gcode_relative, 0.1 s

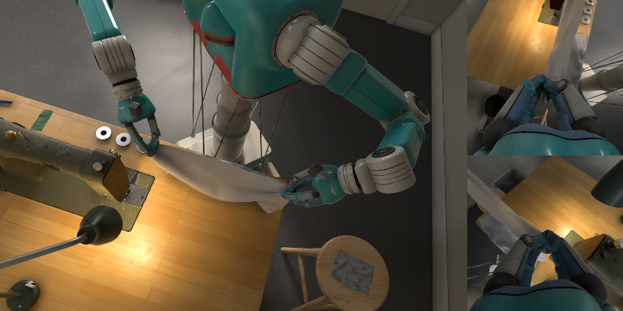R 388 242 1020, 3 73 -68, 68 -51 -53, 0, tips 0 -2 123, 5 0 127, 0 6 123, -7 0 122. L 153 475 1020, 63 -33 -71, 10 -86 50, 0, tips 0 0 121, 5 0 125, 0 -7 122, -7 0 122. Camera 414 576 1643, -28 -34 -90, -88 47 9

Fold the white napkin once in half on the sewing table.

T1 G91 G1 X-0.8 Y-1.5 Z13.9 A0.0 B0.0 C0.0 S0.4
T2 G91 G1 X-1.8 Y-1.2 Z14.2 A-0.2 B-0.4 C-0.4 S0.0
